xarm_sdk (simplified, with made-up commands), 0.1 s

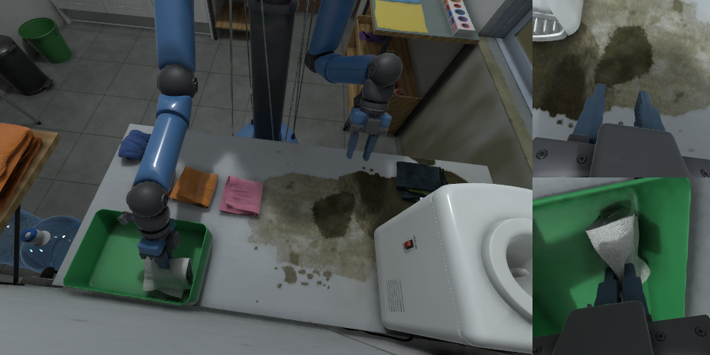R 745 -163 851, 44 0 -90, 90 0 44, 10. L 390 320 951, 53 0 -85, 0 -100 0, 36. Base. Camera 806 102 1540, -45 -5 -89, -15 99 2
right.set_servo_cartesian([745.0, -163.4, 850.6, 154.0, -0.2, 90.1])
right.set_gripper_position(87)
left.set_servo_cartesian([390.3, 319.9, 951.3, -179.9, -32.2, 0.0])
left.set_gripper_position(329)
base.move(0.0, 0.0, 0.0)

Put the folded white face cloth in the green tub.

right.set_servo_cartesian([738.7, -163.0, 840.4, 156.5, 0.3, 90.1])
right.set_gripper_position(60)
left.set_servo_cartesian([390.3, 320.0, 951.3, -179.9, -32.2, -0.1])
base.move(0.0, 0.1, 0.0)
